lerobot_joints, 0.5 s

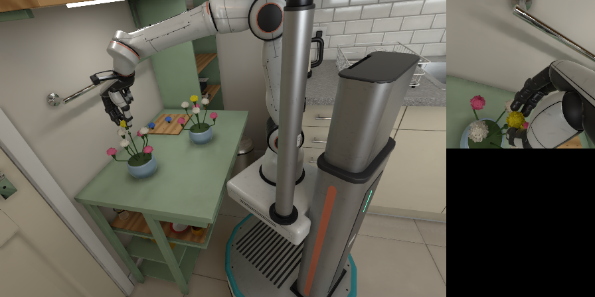R joints -41 3 100 -38 54 27, 535 361 256, 0 2 -100, 98 20 0, 29, tips 21 39 176, 34 89 179, 9 90 177, -14 61 79, -31 59 72. Torso joints 383. Base. Camera -313 560 633, 64 -50 -58, -67 -74 -11
{"j1.pos": -41.4, "j2.pos": 2.6, "j3.pos": 99.6, "j4.pos": -37.7, "j5.pos": 54.1, "j6.pos": 27.2, "grip.pos": 21, "thumb_x.pos": 20.7, "thumb_y.pos": 39.3, "thumb_z.pos": 176.4, "index_x.pos": 34.0, "index_y.pos": 89.0, "index_z.pos": 178.5, "middle_x.pos": 8.9, "middle_y.pos": 89.9, "middle_z.pos": 177.1, "ring_x.pos": -14.1, "ring_y.pos": 60.8, "ring_z.pos": 79.3, "little_x.pos": -31.4, "little_y.pos": 59.2, "little_z.pos": 72.1, "t1.pos": 382.7, "forward.pos": 0.0, "left.pos": 0.0, "turn_left.pos": 0.0}

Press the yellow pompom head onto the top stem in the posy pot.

{"j1.pos": -41.1, "j2.pos": 3.4, "j3.pos": 101.3, "j4.pos": -36.9, "j5.pos": 51.9, "j6.pos": 28.2, "grip.pos": 11, "thumb_x.pos": 24.6, "thumb_y.pos": 66.3, "thumb_z.pos": 168.4, "index_x.pos": 31.7, "index_y.pos": 73.7, "index_z.pos": 173.6, "middle_x.pos": 8.5, "middle_y.pos": 79.1, "middle_z.pos": 172.4, "ring_x.pos": -14.3, "ring_y.pos": 60.8, "ring_z.pos": 79.3, "little_x.pos": -30.3, "little_y.pos": 59.3, "little_z.pos": 72.5, "t1.pos": 382.7, "forward.pos": 0.0, "left.pos": 0.1, "turn_left.pos": 0.0}
